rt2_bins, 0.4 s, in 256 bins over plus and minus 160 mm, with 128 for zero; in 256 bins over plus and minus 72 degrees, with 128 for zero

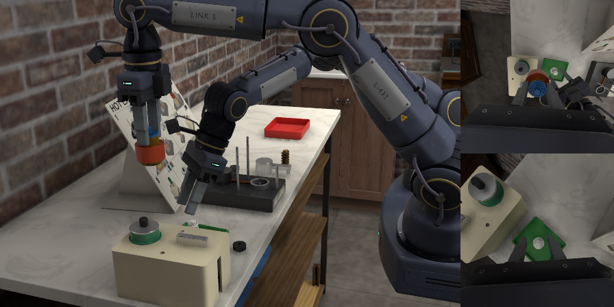R 551 251 100, 31 29 -91, 68 -73 0, 42. L 577 334 271, 0 0 -100, 0 -100 0, 35. Base. Camera 132 1123 555, 32 -88 -34, -94 -34 -3

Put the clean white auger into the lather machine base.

0 128 128 124 128 128 128 158 128 128 128 128 128 128 254 128 128 128
